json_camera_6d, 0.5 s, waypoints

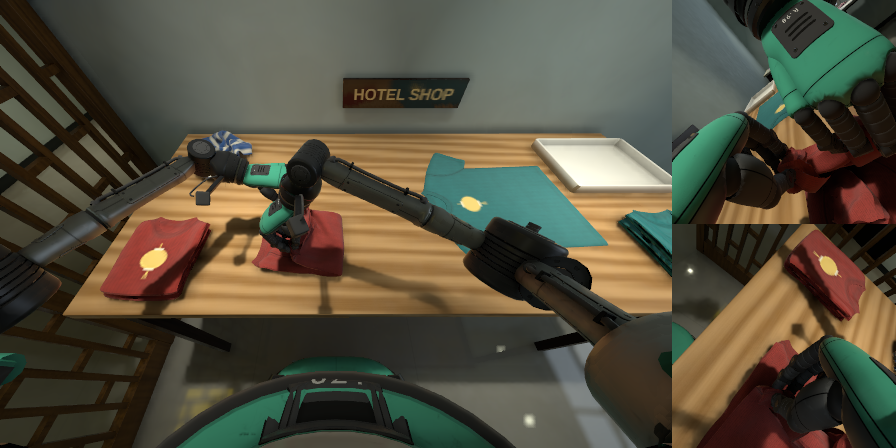R -99 49 505, 23 59 77, -97 14 17, 1, tips 16 42 123, 21 58 126, 3 57 126, -12 51 122, -28 53 109. L -100 -48 563, 44 53 72, -90 27 35, 0, tips 16 -43 122, 20 -60 126, 4 -57 125, -12 -52 122, -28 -54 110. Base. Head 0 48. Camera 1322, 0 -60 -80
{"right": {"position": [-0.099, 0.049, 0.505], "rotation": [0.008, 0.791, -0.612, -0.974, 0.144, 0.174], "gripper": 0.001, "thumb": [0.016, 0.042, 0.123], "index": [0.021, 0.058, 0.126], "middle": [0.003, 0.057, 0.126], "ring": [-0.012, 0.051, 0.122], "little": [-0.028, 0.053, 0.109]}, "left": {"position": [-0.100, -0.048, 0.563], "rotation": [0.004, 0.801, -0.598, -0.896, 0.268, 0.353], "gripper": 0.000, "thumb": [0.016, -0.043, 0.122], "index": [0.020, -0.060, 0.126], "middle": [0.004, -0.057, 0.125], "ring": [-0.012, -0.052, 0.122], "little": [-0.028, -0.054, 0.110]}, "base": [0.000, 0.000, 0.000], "head": [0.001, 0.839]}

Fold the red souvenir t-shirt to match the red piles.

{"right": {"position": [-0.141, 0.075, 0.543], "rotation": [0.008, 0.794, -0.608, -0.967, 0.161, 0.198], "gripper": 0.000, "thumb": [0.018, 0.062, 0.113], "index": [0.020, 0.042, 0.120], "middle": [0.004, 0.049, 0.122], "ring": [-0.012, 0.051, 0.121], "little": [-0.028, 0.053, 0.109]}, "left": {"position": [-0.142, -0.022, 0.602], "rotation": [0.006, 0.802, -0.597, -0.871, 0.297, 0.391], "gripper": 0.000, "thumb": [0.018, -0.061, 0.114], "index": [0.020, -0.044, 0.120], "middle": [0.005, -0.052, 0.123], "ring": [-0.012, -0.053, 0.122], "little": [-0.028, -0.055, 0.110]}, "base": [0.000, 0.000, 0.000], "head": [0.000, 0.838]}
